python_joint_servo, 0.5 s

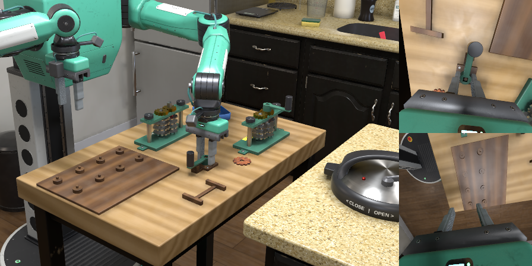R joints 98 71 -80 128 -78 101 -32, 432 -325 203, 1 0 -100, 100 0 1, 53. L joints 88 1 -100 61 -87 80 -31, 677 -72 23, 1 -1 -100, -100 1 -1, 25. Torso joints 610. Base. Camera 1488 -1197 699, -55 74 -40, 80 60 1
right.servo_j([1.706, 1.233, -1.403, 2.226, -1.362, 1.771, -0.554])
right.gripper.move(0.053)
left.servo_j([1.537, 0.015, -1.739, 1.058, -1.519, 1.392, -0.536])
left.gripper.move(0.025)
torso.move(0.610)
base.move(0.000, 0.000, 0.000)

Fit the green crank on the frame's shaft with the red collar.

right.servo_j([1.706, 1.233, -1.403, 2.227, -1.361, 1.771, -0.553])
left.servo_j([1.576, 0.038, -1.723, 1.106, -1.501, 1.425, -0.461])
left.gripper.move(0.015)
